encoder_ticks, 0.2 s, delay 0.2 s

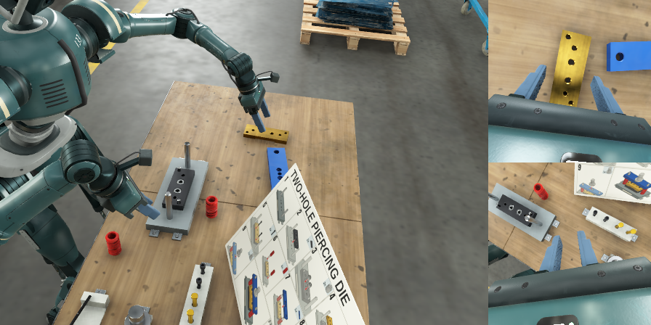R joints 52 52 -28 109 -96 93 -12, 484 -231 215, 31 44 -84, 82 -58 0, 26. L joints 59 65 -67 99 -121 68 44, 535 379 57, 43 7 -90, 16 -99 0, 74. Torso joints 376. Base. Camera 876 -784 925, -24 71 -66, 93 37 6
2640,2645,1729,3291,952,3102,1910,26,2724,2790,1291,3172,676,2826,2550,74,376,0,0,2048

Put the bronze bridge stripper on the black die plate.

2639,2645,1729,3291,952,3101,1910,26,2706,2764,1256,3131,644,2772,2568,74,377,0,0,2048
